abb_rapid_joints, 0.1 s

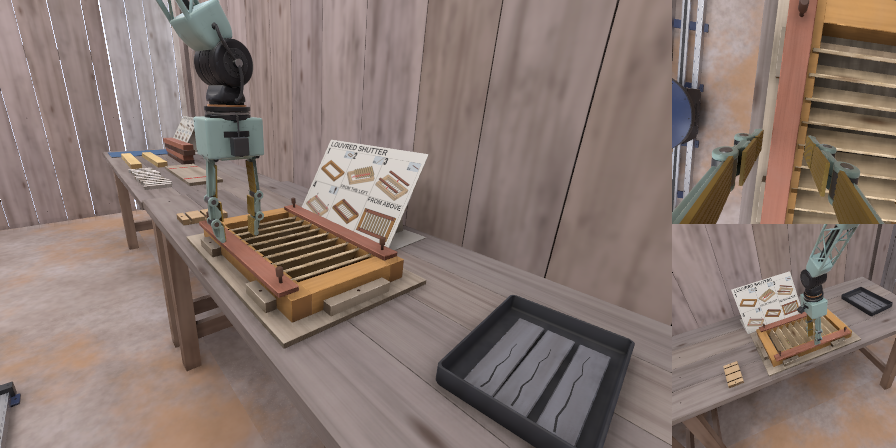R joints -10 45 103 0 32 -80, 796 135 111, 0 0 -100, 100 0 0, 64. Torso joints 195. Camera 526 -575 388, 58 74 -34, 79 -61 3
MoveAbsJ [-10.0,44.5,103.3,0.2,32.0,-80.1], vmax, fine, tool0;
g_MoveTo 64.5;
Set_torso [194.7];

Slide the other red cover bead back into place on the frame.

MoveAbsJ [-10.0,46.1,103.5,0.2,30.2,-80.1], vmax, fine, tool0;
